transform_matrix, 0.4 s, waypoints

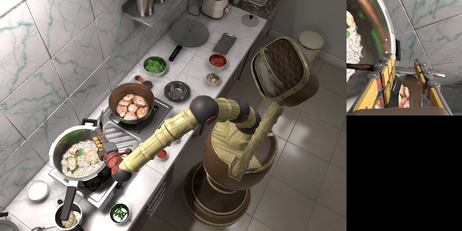R 624 429 365, 81 -45 -37, 17 -42 89, 38. Base. Camera 63 855 1618, 21 -48 -85, -88 -47 4
matrix: 0.561 0.171 0.810 0.624 0.784 -0.425 -0.453 0.429 0.267 0.889 -0.372 0.365; gripper: 0.038
base: 0.000 0.000 0.000

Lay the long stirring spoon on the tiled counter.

matrix: 0.302 0.259 0.917 0.602 0.946 0.041 -0.323 0.410 -0.121 0.965 -0.232 0.368
